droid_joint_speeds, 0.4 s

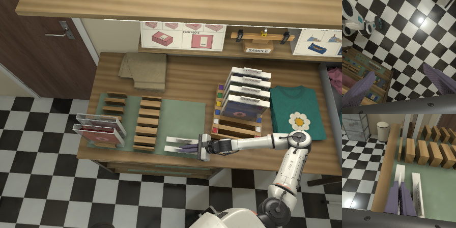R joints 78 69 -109 120 -126 17 19, 474 -162 68, 50 58 -64, 76 -65 0, 5. L joints 129 -3 84 104 54 92 81, 260 528 332, 8 -6 -100, -7 100 -6, 128. Torso joints 389. Base. Camera 261 47 1253, 33 -21 -92, -56 -83 -1

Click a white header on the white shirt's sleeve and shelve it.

[0.35, -0.27, 0.25, 0.03, 0.42, 0.46, 0.06, 1.00, 0.00, 0.00, 0.00, 0.00, 0.00, 0.00, 0.00, 0.00, 0.000, 0.000, 0.000, 0.000]
